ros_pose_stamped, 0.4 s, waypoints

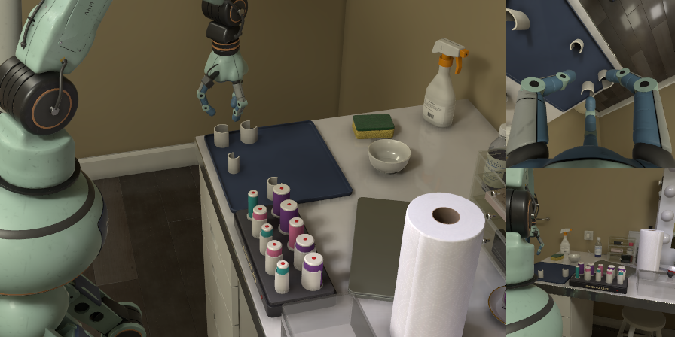R 366 217 142, 0 -1 -100, -39 92 -1, 52, tips 0 -34 146, 29 17 146, -29 17 147. Base. Camera 88 -1325 1101, 17 79 -58, 98 -22 0
pose: {position: {x: 0.3664, y: 0.2172, z: 0.1416}, orientation: {x: 0.197, y: -0.980, z: 0.005, w: 0.002}}
gripper: {position: 0.0516}
thumb: {thumb_x: 0.0000, thumb_y: -0.0336, thumb_z: 0.1463}
index: {index_x: 0.0295, index_y: 0.0171, index_z: 0.1465}
middle: {middle_x: -0.0294, middle_y: 0.0167, middle_z: 0.1466}
base: {forward: 0.0000, left: 0.0000, turn_left: 0.000}

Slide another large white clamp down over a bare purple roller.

pose: {position: {x: 0.3661, y: 0.2841, z: 0.0879}, orientation: {x: 0.181, y: -0.983, z: -0.001, w: 0.001}}
gripper: {position: 0.0514}
index: {index_x: 0.0296, index_y: 0.0171, index_z: 0.1464}
middle: {middle_x: -0.0296, middle_y: 0.0167, middle_z: 0.1466}
base: {forward: -0.0001, left: 0.0000, turn_left: 0.000}
